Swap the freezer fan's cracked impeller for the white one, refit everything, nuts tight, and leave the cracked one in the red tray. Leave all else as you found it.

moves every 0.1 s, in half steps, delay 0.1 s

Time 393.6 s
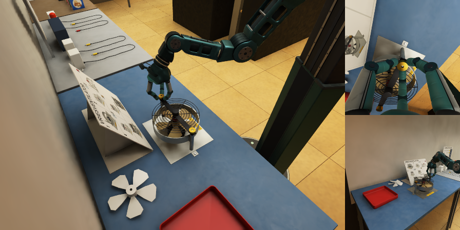C547 R481644421500600501586500551023t500479653i517510653m484509653e561598433

R496500502498382501500t500513495i484491492m513493492
R498500501498380501500i484491491
R497498499500382500500
R497498499499382498500i485491492
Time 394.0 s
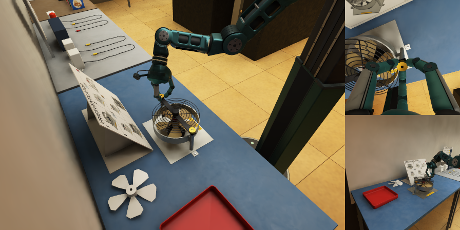C547 R480645421499600501520499598019t500481652i515509653m485509652e552591437

R499498498499390498500t500509496i488494494m509495495
R499498498499428498500t500503499i496498499m503498499
R499498498499476498500t500499500i501500500m499500500
R499498498499538498500i501501500
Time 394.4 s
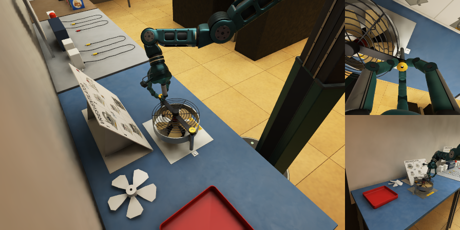C547 R480645421499600500459500591021t500481653i515509653m484509652e539579437

R500500500502588499500t500498500i502501500m499501500
R502500499502614499500t500498499i502501499m499501499
R502500499500618500500t500495500i506503500m496502500
R502500499498618501500t500496500
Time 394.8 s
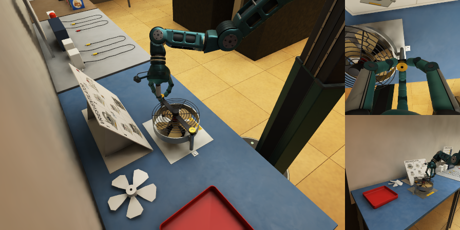C547 R480644421500600501518499598025t500478652i518510653m482510652e547587437

R502500499501616502500t500503500i497498500m502499500
R502500499501616502500i495497500m504498500
R501500497501610502500t500505500
R499500498499572503500t500505500i495497499m504498500
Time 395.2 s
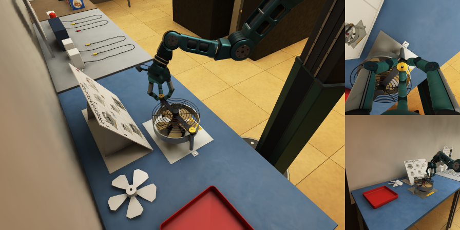C547 R480644421500600500585500553024t500479652i517510653m482510652e559596434

R499500498500530500500t500505500i499499499m501500500
Rt500503500
Rt500503498i493496497m506497497
Rt500507496i487492494m512493494
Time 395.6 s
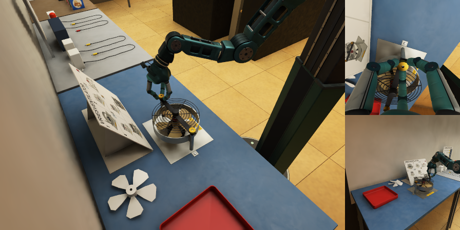C547 R480644421500600500595500533022t500482653i517510653m482510653e561598432

Rt500510495i483490492m515491492
R501500502500492500500i484491492
R501500502500454500500
R501500502500412500500m513493493
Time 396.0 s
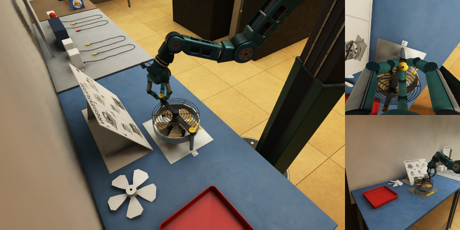C547 R480644421500600500593500537019t500482652i516509653m484509652e561598433

R501500502500388500500m513493493
R501500502500382500500
R501500502500382500500
R498500501499382498500
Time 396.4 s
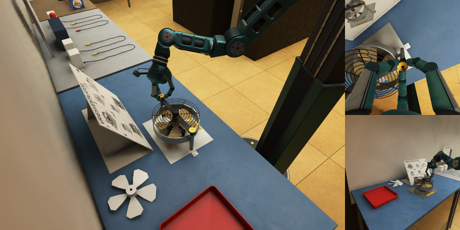C547 R480644421500600501540499592019t500482652i516509653m484509652e555593436

R498500501499382498500
R498500501499390498500t500507496i489494494m510495495
R500500500499428498500t500503499i496498499m504498499
R500500500499476498500t500499500i501500500m499500500
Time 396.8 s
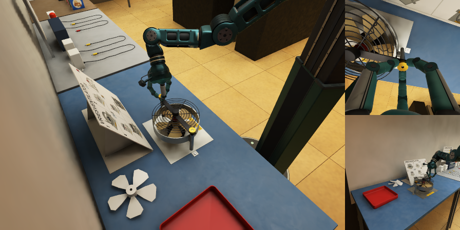C547 R480644421499600500464499593020t500482652i516509653m484509652e541581437

R498500501499538498500t500499500i501501500
R498502501500588500500t500498500i502501500m499501500
R501500502500612500500t500498500i502501500m498501500
R503500501500616500500t500495500i506503500m495503500
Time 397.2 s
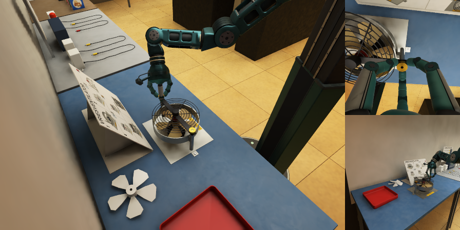C547 R480644421500600501498499600024t500480652i517510653m482510652e544584437

R502500499500616500500m496502500
R501500497500616500500t500503500i496498499m503498500
R501500497501618502500i495497500m504498500
R501500497501610502500m504497500
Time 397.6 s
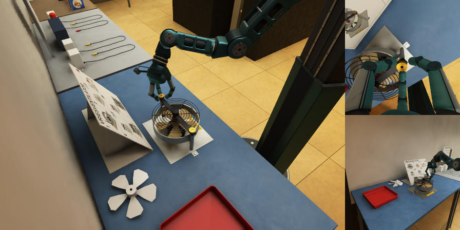C547 R480644421501600500572499569028t500478653i520511653m480511653e556595436

R499500498499572503500t500505500i495497500m505497500
R500500500501522502500t500501500i499499500
R503502501502460499500t500503499i495497498m504498498
R501502502502412499500t500506497i489494494m509495495
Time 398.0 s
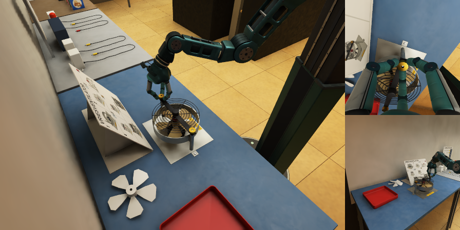C547 R480644421500600500593500537022t500481653i517510654m483510653e562598433

R499502503500388500500t500510495i486492492m512493493
R498500501499382498500t500511495i485491492m513493493
R498500501499382498500i486492493
R498500501499382498500
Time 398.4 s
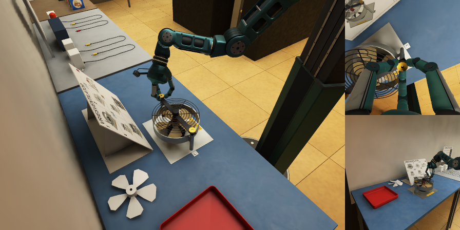C547 R480644421500600501540499591020t500482652i515509652m484509652e555593436

R500498500497382499500i487492493
R499498498497388499500t500508496i490494495m509495495
R499498498499426498500t500503499i496498499m503498499
R499498498499476498500t500499500i501500500m499500500
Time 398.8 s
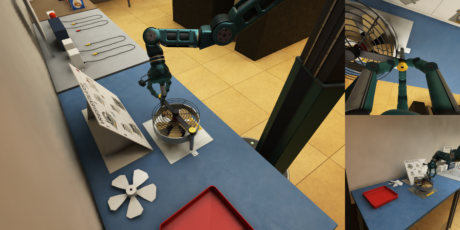C547 R480644421499600500463500593020t500482652i515509652m484509652e541581437

R500498500500540500500t500499500i501501500
R500500500500588500500t500498500i502501500m499501500
R502500499500612500500t500498500i502501500m499501500
R502500499500616500500t500495500i505503500m496503500
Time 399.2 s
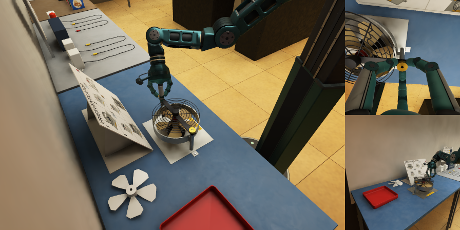C547 R480644421500600500497500600024t500479653i517510653m482510653e544584437

R502502499500618500500
R502502499500618500500t500504500i496498500m503498500
R502500499500618500500t500506500i495497500
R501500497501608502500
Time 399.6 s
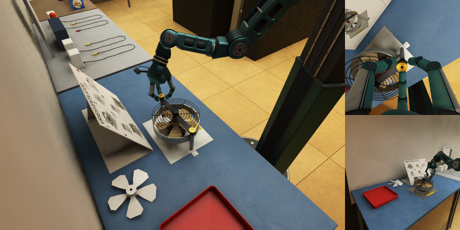C547 R480644421501600500572499569028t500478653i519511653m481511653e557595435

R499500498501572502500t500503500i495497500m505497500
R500500500501530502500t500503498i496498498m504498498
R500500500t500507497i490494495m509495495
Rt500511495i486492491m514492492
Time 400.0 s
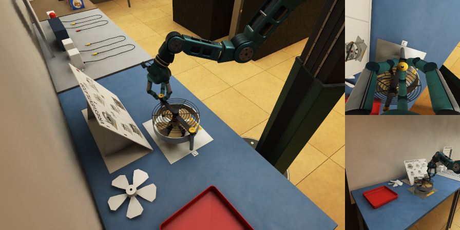C547 R480644421500600500595500532022t500481653i516509653m483510653e562598432

Rt500511495i485491492m514492492
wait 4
R498496501
hold
hold
R500498500500454500500
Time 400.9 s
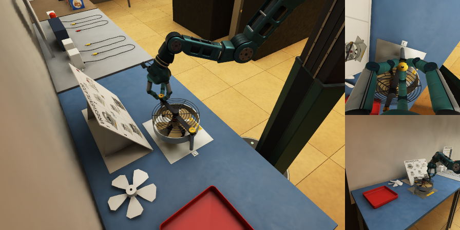C547 R480644421500600500594500533020t500482652i516509653m484509652e562598432

R500498500500408500500
R498498501500384500500
R498498501499382498500
R498498501497382499500
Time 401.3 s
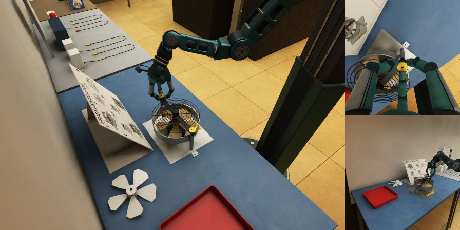C547 R480644421500600501566499575019t500482652i515509653m484509652e557595435

R498498501497382499500
R498498501500382500500
R499498498500390500500t500508497i489494494m511494495
R499496498499428498500t500503499i496498498m504498498
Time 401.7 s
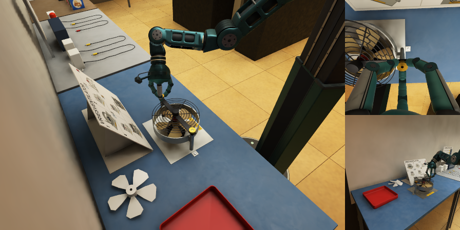C547 R480644421499600501489499599019t500482652i515509653m484509652e545585437

R499496498499476498500t500499500i501500500m499500500
R500498500502538499500i501501500
R500500500502588499500t500498500i502501500m499501500
R503500501500614500500t500498499i503502500m499500499
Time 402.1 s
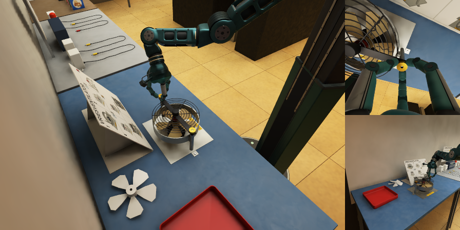C547 R480644421499600500468500595023t500480653i516509653m481511653e541580437

R504500500500618500500t500495499i506504500m496502499
R504502498500616500500t500496500
R501502497500616500500t500503500i496498500m503498500
R502502499498618501500t500504501i495497500m503498501
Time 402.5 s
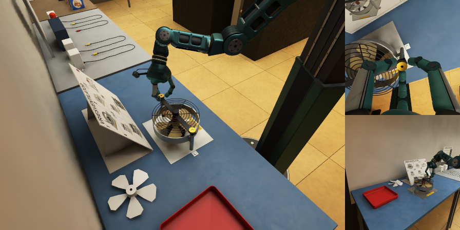C547 R480644421500600501547499588032t500475652i521512653m479512652e554593436

R502500499499610503500t500505500
R500500500501572502500t500505500i495497499m504497500
R499500498502522499500t500505500i499500500m505497500
R500502500502460499500t500501500i498499499m502499499
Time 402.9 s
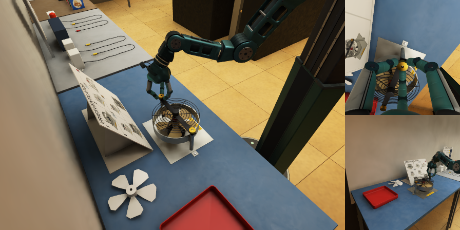C547 R480644421500600500594500535023t500481653i517510653m482510653e562598433

R500502500502412499500t500504497i492496496m507496496
R501502502500388500500t500508496i486492493m511494494
R498500501500382500500t500511494i484491491m514492492
R498500501497380499500i485491492
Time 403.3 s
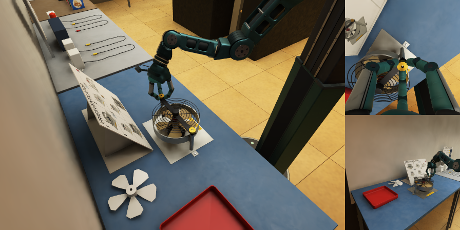C547 R480644421500600501567499574020t500482652i516509653m484509652e557595435

R499500498499380498500i486492493
R499498498499382498500
R499498498499390498500t500508497i490494495m510495496
R499498498499428498500t500503499i496498498m503498498
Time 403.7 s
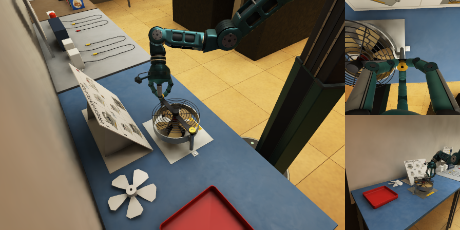C547 R480644421499600501489499599019t500482652i515509652m484509652e545585437

R499498498499476498500t500499500i501500500m499500500
R500500500500538500500t500499500i501501500
R500500500500588500500t500498500i502501500m499501500
R503500501500614500500t500498500i502501500
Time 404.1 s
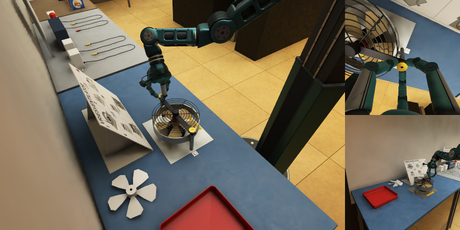C547 R480644421500600500469500595023t500480652i516509652m482510653e540580437

R502500499500616500500t500496500i505503500m496502500
R502500499500616500500i505503500
R502500499498616501500t500503500i497498500m503498500
R502500499498618501500i496498500
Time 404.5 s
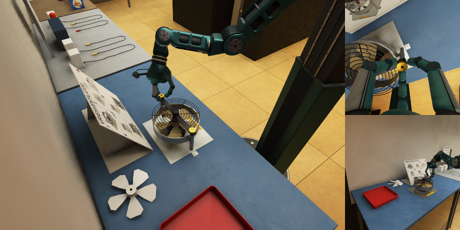C547 R480644421501600501547499588030t500476652i520511652m479512653e554593436

R501500497501610502500t500505500
R499500498501572502500t500505500i495497500m505497500
R499500498501530502500t500501499i499499499m502499499
Rt500504498i494496497m507496496
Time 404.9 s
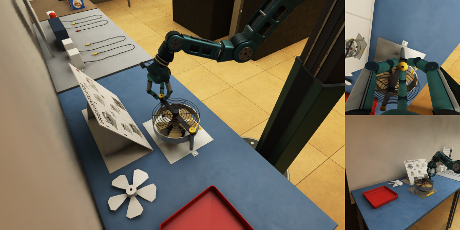C547 R480644421500600500594500535023t500481653i517510653m483510653e561598433

Rt500508496i489494494m512493493
Rt500507497i490494495m510494495
hold
R500500500500492500500
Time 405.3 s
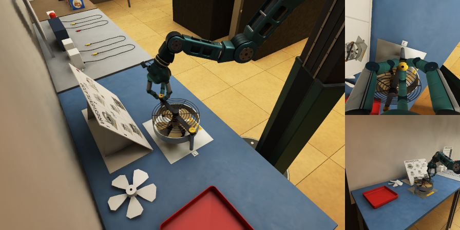C547 R480644421500600500594500533020t500482652i516509652m484509652e562598432

R500500500499454498500
R500500500501412497500
R498500501500388500500
R498500501500384500500t500508496i488493494m511493494
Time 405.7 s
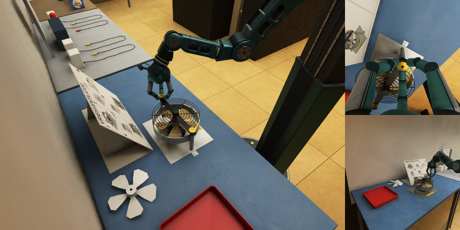C547 R480644421501600501580499560020t500482652i516509652m484509652e559596434

R498500501498384501500t500509496i487492493m513493493
R498500501499382498500m514492493
R498500501499382498500
R499500498499388498500t500507497i490494495m510494495
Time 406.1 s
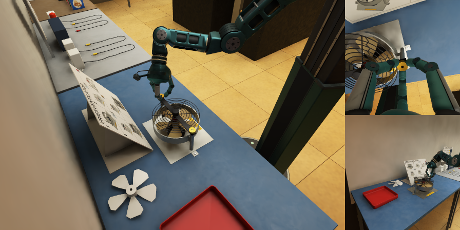C547 R480644421500600501510499599020t500482652i515509652m484509652e548588437

R499498498499428498500t500502499i497498499m504498499
R500498500500476500500t500499500i501500500m499500500
R500500500500540500500t500499500i501501500
R500502500502588499500t500498500i502501500m499501500
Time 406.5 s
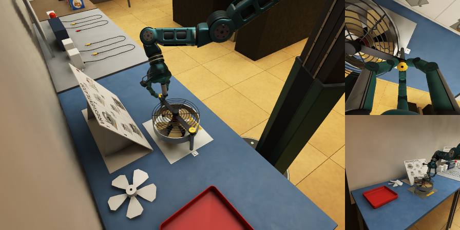C547 R480644421500600500459500591022t500481652i516509652m483510653e539578437

R500500500502614499500t500498500i503501500m499501500
R502500499500616500500t500496499i505503500m496502499
R502502499498616501500t500496500
R502502499500616500500t500502501i497499501m504498500
